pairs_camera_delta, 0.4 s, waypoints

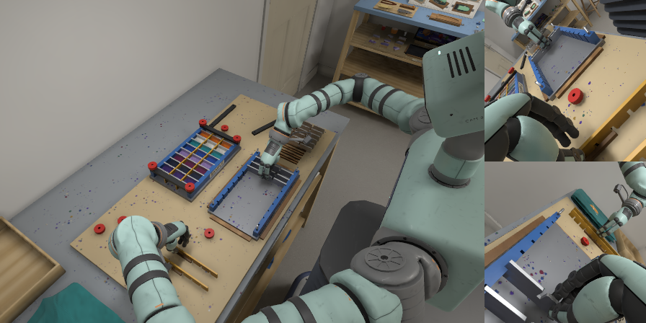R 77 42 958, -10 70 70, -61 52 -60, 0, tips 13 33 105, 20 44 105, 6 46 105. L -163 218 779, -5 67 74, -54 60 -59, 11, tips 12 -27 105, 20 -51 105, 6 -51 105. Base. Camera 784, 5 -68 -73

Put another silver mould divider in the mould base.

R: position x=-1 y=+5 z=+7 rotation rx=+0.0 ry=+0.4 rz=-0.4 thumb thumb_x=+2 thumb_y=+6 thumb_z=-2 index index_x=-1 index_y=-3 index_z=-1 middle middle_x=+0 middle_y=-3 middle_z=-2 | L: position x=+0 y=+0 z=+0 grip=+1 thumb thumb_x=+0 thumb_y=+0 thumb_z=+0 index index_x=+0 index_y=+0 index_z=+0 middle middle_x=+0 middle_y=+0 middle_z=+0 | base forward=+0 left=+0 turn_left=+0.0
